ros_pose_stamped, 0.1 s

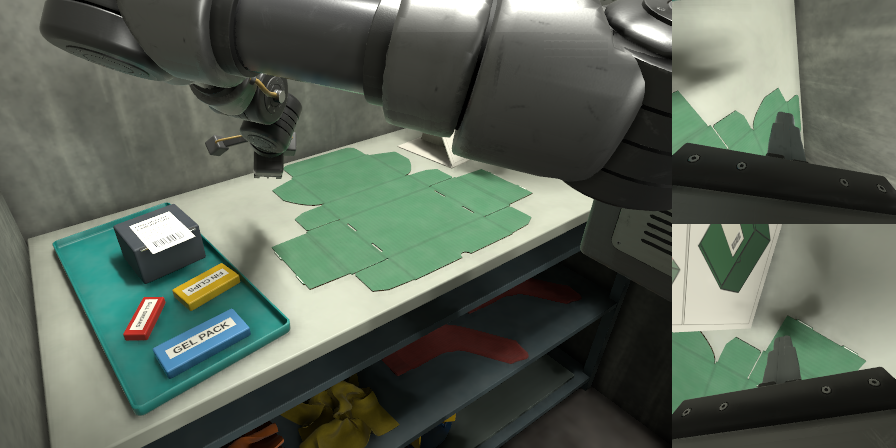R 637 -236 70, 19 0 -98, -72 -68 -14, 0. L 686 281 164, 76 -20 -62, 54 -34 77, 0. Base. Camera -79 560 523, 74 -40 -54, -50 -86 -4
right_pose: {position: {x: 0.6371, y: -0.2364, z: 0.0704}, orientation: {x: -0.912, y: 0.398, z: -0.087, w: 0.037}}
right_gripper: {position: 0.0000}
left_pose: {position: {x: 0.6863, y: 0.2811, z: 0.1639}, orientation: {x: 0.764, y: 0.478, z: 0.296, w: 0.318}}
left_gripper: {position: 0.0000}
base: {forward: 0.0000, left: 0.0000, turn_left: 0.000}

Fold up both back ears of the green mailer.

right_pose: {position: {x: 0.6533, y: -0.2192, z: 0.0733}, orientation: {x: -0.963, y: 0.243, z: -0.110, w: 0.029}}
left_pose: {position: {x: 0.6806, y: 0.2697, z: 0.1343}, orientation: {x: 0.886, y: 0.346, z: 0.209, w: 0.226}}
base: {forward: 0.0001, left: 0.0000, turn_left: 0.000}
